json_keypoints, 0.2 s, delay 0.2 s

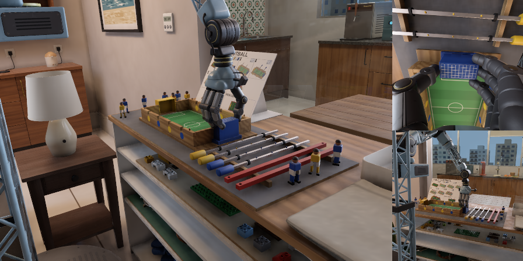R 629 -216 95, 1 -2 -100, -100 -7 0, 76, tips 0 -48 176, 30 38 178, 0 51 178, -30 38 177. Base. Camera 53 -1098 420, 44 84 -32, 88 -48 -6
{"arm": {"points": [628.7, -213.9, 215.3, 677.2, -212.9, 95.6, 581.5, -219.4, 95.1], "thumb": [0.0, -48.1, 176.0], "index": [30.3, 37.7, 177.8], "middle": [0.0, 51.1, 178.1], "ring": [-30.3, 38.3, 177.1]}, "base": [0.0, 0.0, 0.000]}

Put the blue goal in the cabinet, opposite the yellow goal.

{"arm": {"points": [628.6, -214.0, 211.3, 672.6, -213.4, 91.6, 586.0, -219.3, 91.2], "thumb": [0.0, -45.6, 176.0], "index": [30.3, 37.8, 177.9], "middle": [0.0, 47.6, 178.1], "ring": [-30.3, 38.2, 177.0]}}
